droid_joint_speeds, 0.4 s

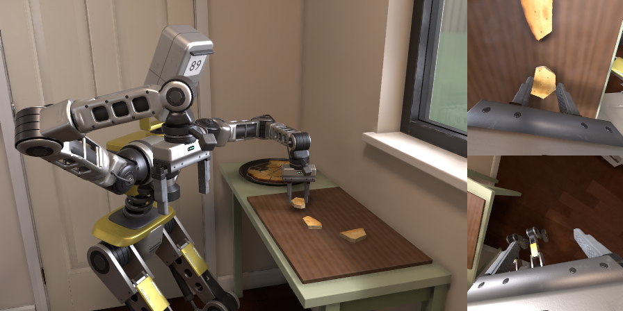R joints -12 125 35 98 -52 102 -146, 358 -345 317, 0 0 -100, -13 -99 0, 110. L joints 68 73 -68 120 -95 94 -20, 365 311 56, 0 0 -100, -91 -41 0, 46. Torso joints 274. Base. Camera 815 -972 650, -46 84 -31, 88 48 -2

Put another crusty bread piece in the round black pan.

[0.00, 0.00, 0.00, 0.00, 0.00, 0.00, 0.00, 0.00, -0.16, 0.85, 0.04, 0.28, 0.16, -0.33, 0.77, 0.60, 0.000, 0.000, 0.000, 0.000]
